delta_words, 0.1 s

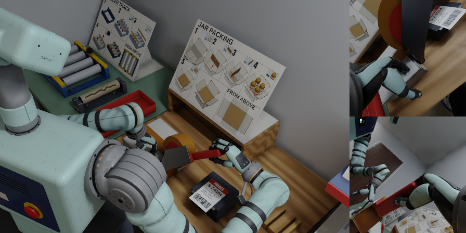R 114 813 735, -68 40 62, -27 -91 30, 16, tips 23 18 105, 15 48 104, 3 46 103. L -105 946 821, -27 94 -23, -72 -35 -60, 57, tips 13 -5 105, 18 -74 106, 3 -74 105. Base. Camera 1084, 0 68 74, 100 0 0

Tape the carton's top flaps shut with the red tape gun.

R left 1 down 1 away 3 tipaway 1 tipleft 1 close 15t497541482i502486495m500499499 L left 1 down 4 tipleft 1 open 3t500500500i500494500m500500501 B500500500
